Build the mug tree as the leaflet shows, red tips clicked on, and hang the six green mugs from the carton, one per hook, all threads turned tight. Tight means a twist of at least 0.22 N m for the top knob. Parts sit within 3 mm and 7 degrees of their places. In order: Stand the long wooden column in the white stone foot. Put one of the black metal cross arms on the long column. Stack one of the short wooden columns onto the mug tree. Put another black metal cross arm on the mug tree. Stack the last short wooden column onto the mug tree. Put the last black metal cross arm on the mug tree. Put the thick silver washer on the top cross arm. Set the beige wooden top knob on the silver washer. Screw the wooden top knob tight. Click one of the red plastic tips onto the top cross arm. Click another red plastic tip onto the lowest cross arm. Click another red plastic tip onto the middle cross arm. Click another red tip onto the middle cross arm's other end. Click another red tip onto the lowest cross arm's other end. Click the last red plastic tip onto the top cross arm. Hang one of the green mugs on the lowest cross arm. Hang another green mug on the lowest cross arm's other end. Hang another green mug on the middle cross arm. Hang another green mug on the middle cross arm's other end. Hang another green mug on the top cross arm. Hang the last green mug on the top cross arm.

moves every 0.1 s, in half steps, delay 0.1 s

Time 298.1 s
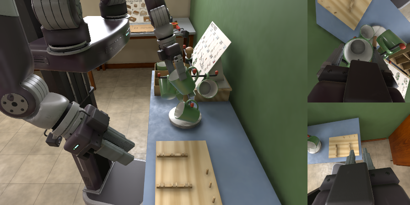C537 R488589319570571504505501400026e444481335 L524598422532594486465525590086e481485459

L511514508501500474500e487524495
L513514505500500471500e498518481
L511518506500500469500e501520476
L507516506499500473500e501522476
L505514505500500482500e503520478
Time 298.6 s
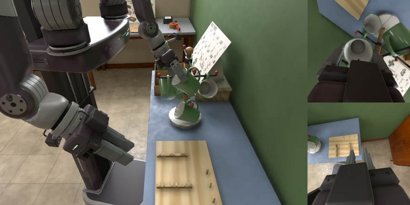C537 R488589319570571504505501400026e444481335 L527602423555582487473533590086e477493458

L503506505500500490500e505512487
hold
L499502504
hold
L500498502500500500500
hold
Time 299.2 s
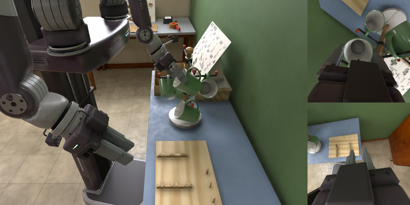C537 R488589319570571504505501400026e444481335 L528603423561578486475535590086e477495455

hold
hold
L500498502500500500510
hold
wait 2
L497498504
